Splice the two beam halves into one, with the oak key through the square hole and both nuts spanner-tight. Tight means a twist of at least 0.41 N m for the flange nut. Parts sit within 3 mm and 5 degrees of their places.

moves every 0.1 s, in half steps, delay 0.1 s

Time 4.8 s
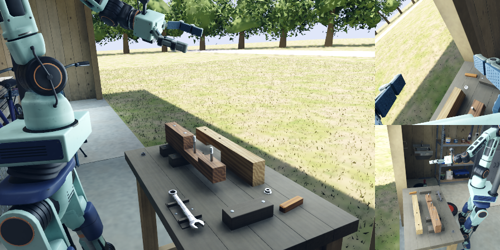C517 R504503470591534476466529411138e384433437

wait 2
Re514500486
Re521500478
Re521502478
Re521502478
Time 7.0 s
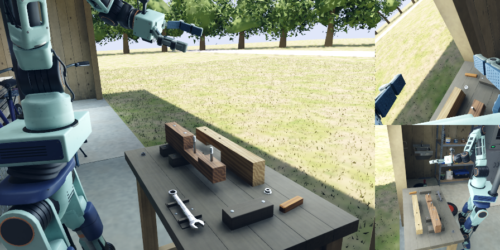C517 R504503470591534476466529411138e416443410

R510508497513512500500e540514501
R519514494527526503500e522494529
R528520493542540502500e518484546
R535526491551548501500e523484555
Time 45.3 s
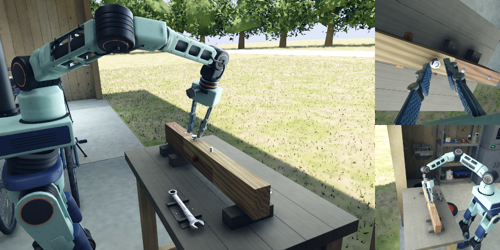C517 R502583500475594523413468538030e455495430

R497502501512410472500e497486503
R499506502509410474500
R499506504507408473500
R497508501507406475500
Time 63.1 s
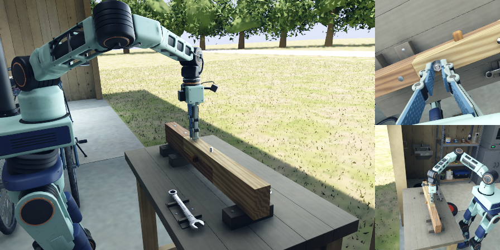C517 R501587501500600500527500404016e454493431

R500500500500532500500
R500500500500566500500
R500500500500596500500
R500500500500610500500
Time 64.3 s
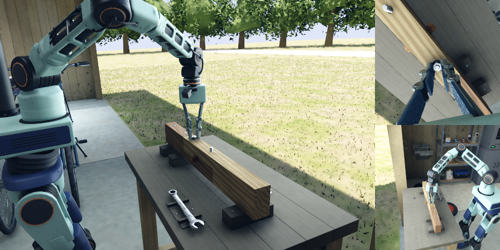C517 R501587501500600500401500511016e452479440

R500500500500612500500
R500500500500614500500
R498500499500612500500
R498500499500612500500e492478523
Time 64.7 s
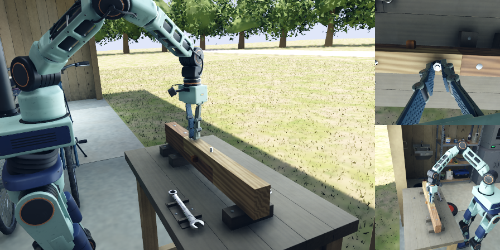C517 R501587501500600500443500582016e450473445

R498500499500612500500e494484517
R498500499500612500500e497494508
R498500499500612500500e500500500
R498500499500612500500e500498500
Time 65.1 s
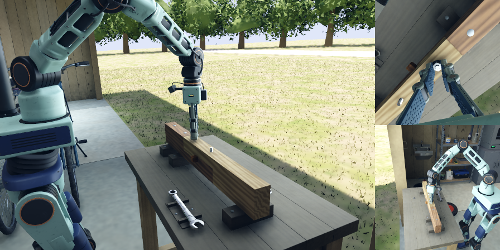C517 R501587501500600500524500597016e449469449

R497500501500612500500e500498500
R497500501500612500500e499502497
R497500501500612500500e498500499
R497500501500614500500e499498502
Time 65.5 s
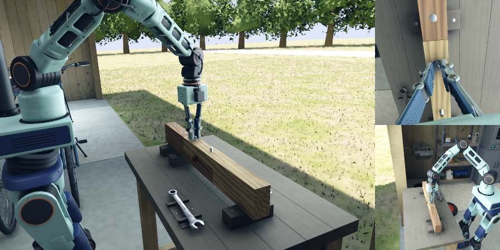C517 R501587501500600500589500546016e449469449

R499500502501604498500
R499500502501564498500
R499500502500522500500
R499500502500504500500
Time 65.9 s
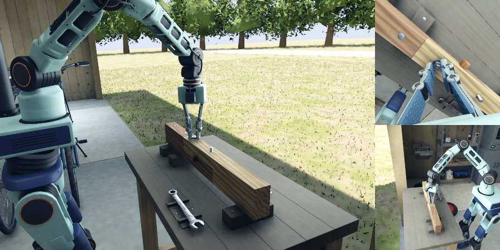C517 R501587501500600500597500478016e448468451

hold
hold
R499500502500484500510
R499500502500464500500
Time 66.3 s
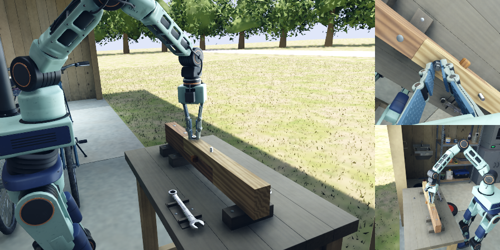C517 R501587501500600499597500476016e448467451

R500500500500432500500
R501500498500402500500
R501500498500386500500
R500500500500384500500
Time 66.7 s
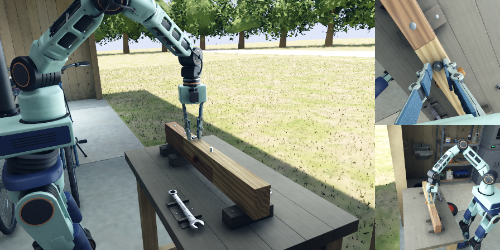C517 R501587501500600500597500524026e449471447

R500500500500382500500
R501500498498384499500
R501502498498384499500
R500502500499384502500
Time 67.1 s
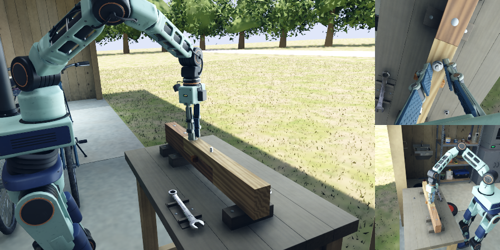C517 R501587501500600500543500590026e451478440

R502500501499384502500
R502500501500384500500
R500500500500386500500
R500500500498384499500
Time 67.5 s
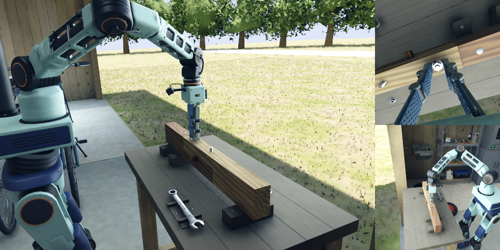C517 R501587501500600500458500591026e453485435

R500500500498382499500
R499500502499382502500
R500500500499382502500
R500502500500384500500e501506498
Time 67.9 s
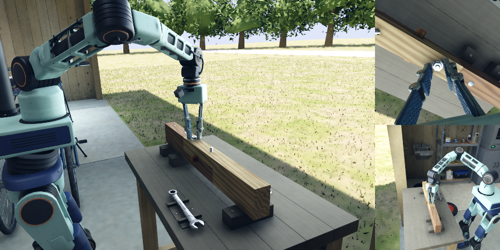C517 R501587501500600499403500525026e454491432

R500502500500384500500
R500500500498384499500e501498503
R500500500498386499500e499494502
R497500501500384500500
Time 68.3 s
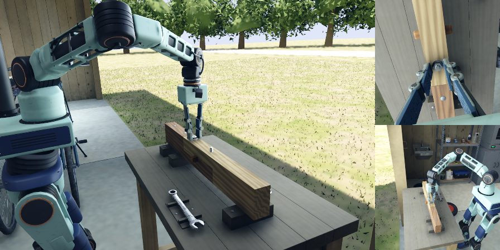C517 R501587501500600499419500442026e454492431

R498500499500382500500e499496502
R501500498500384500500
R500498500500384500500e501506498
R500500500499386502500e501496504
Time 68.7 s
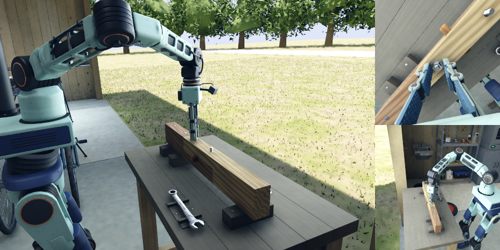C517 R501587501501600499493499400026e454492431

R500500500498384499500
R499500502500388500500
R501500498500422500500
R499502502500458500500e509558482
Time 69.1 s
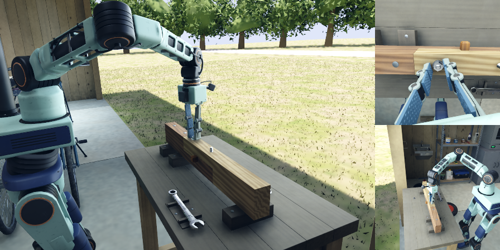C517 R501587501500600499571499429026e454494431

R496502505500476500500e515624469
R500502500500488500500e509604475
R501500496
hold
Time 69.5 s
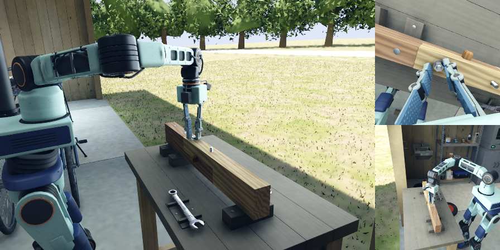C517 R501587501500600500585500447026e456511426

hold
hold
hold
R500500500
hold
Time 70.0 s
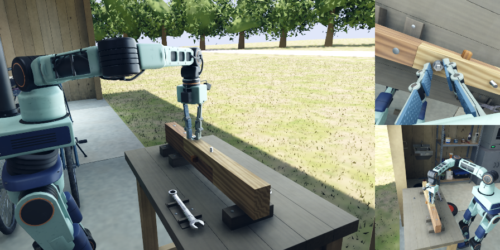C517 R501587501501600499585499447026e456511426

hold
R501500498500516500500e499488502
R503500499499532502500e498466506
R502500501500552500500e495432515
R500500500500570500500e490406524
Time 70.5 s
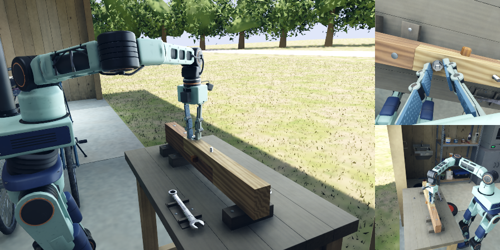C517 R501587501500600499575500434026e456508426

R501498498500578500500e489416526
R503498499500574500474
R500500500500546500500
R500500500500516500500
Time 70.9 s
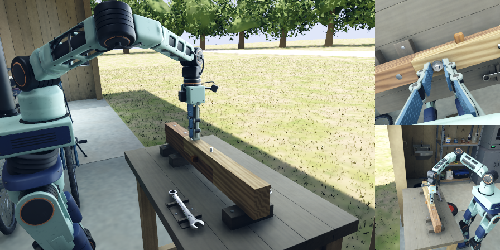C517 R501587501500600499531499405020e455493431

hold
hold
hold
R498500499500502500500
R498500499500514500500
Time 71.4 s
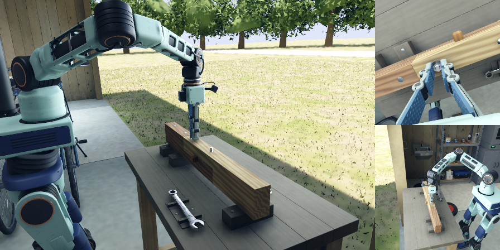C517 R501587501500600499528499404016e455492432

R500500500500534500500
R500500500501566498500
R500500500501596498500
R500500500500610500500
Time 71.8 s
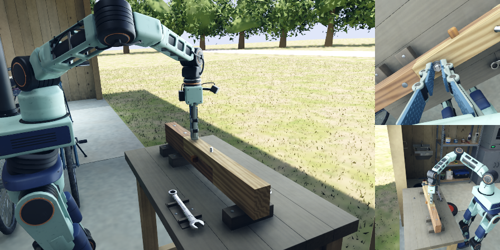C517 R501587501500600499501499400016e454490432

R500500500500612500500
R500500500500612500500
R500500500500612500500
R500500500500614500500
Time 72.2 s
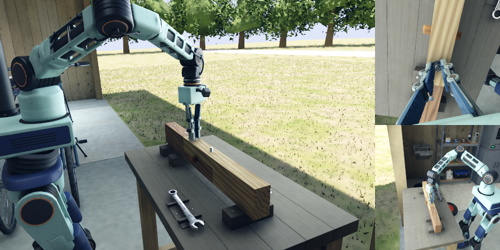C517 R501587501500600499426499433016e453484436

R500500500500612500500
R500500500501612498500e491464526
R500500500500612500500
R500500500498614499500
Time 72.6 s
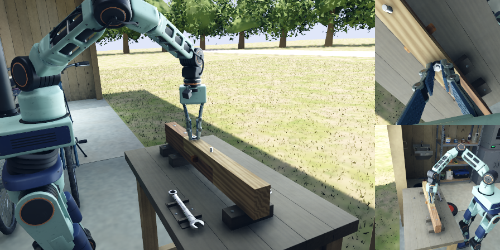C517 R501587501500600500401500511016e452478440

R500498500498612499500
R500498500500612500500
R503498499500612500500
R503498499500612500500e495484520
